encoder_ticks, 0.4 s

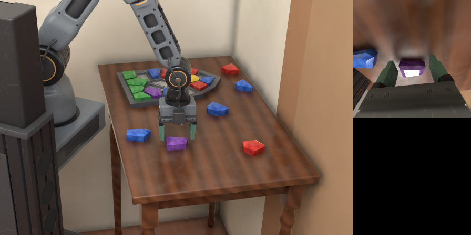R joints 69 27 128 0 25 -98, 183 -328 810, 0 -1 -100, 47 -88 1, 73. Torso joints 460. Base. Camera -1126 -833 1680, 81 31 -50, 38 -93 3
2838,2352,3506,2047,2330,938,73,460,0,0,2048

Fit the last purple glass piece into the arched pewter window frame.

2838,2359,3505,2047,2323,938,53,460,0,0,2048
